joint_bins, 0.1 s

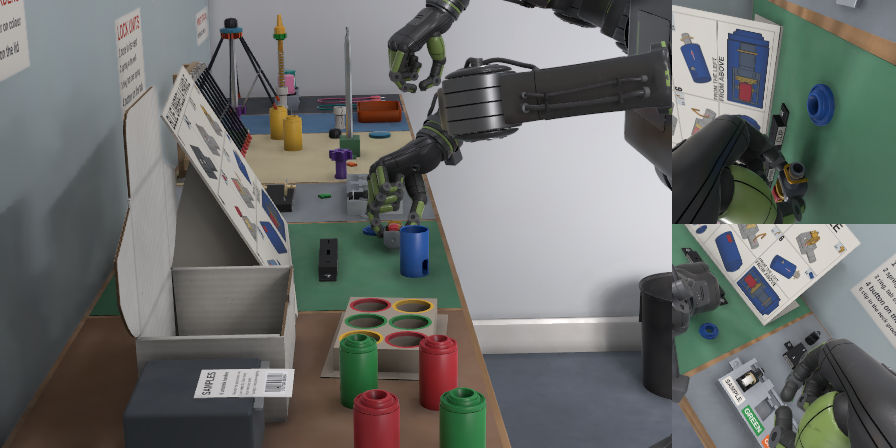R joints 111 85 -93 126 -88 68 -163, 395 -303 182, -1 0 -100, 90 43 -1, 0, tips 17 37 106, 19 57 108, 7 44 74, -10 40 66, -21 40 59. L joints 81 -13 -102 81 42 -115 71, 445 -52 28, 5 66 -75, -100 8 0, 12, tips 15 -28 124, 16 -65 125, 6 -44 67, -10 -40 59, -21 -40 54. Torso joints 274. Base. Camera 504 1505 486, 2 -96 -28, -100 -1 -2

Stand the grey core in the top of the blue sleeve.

128 128 129 128 129 129 128 1 128 128 128 128 128 128 128 128 128 128 128 128 128 128 128 141 128 129 132 141 127 129 0 128 128 128 128 128 128 128 128 127 128 128 128 128 127 127 127 128 128 128
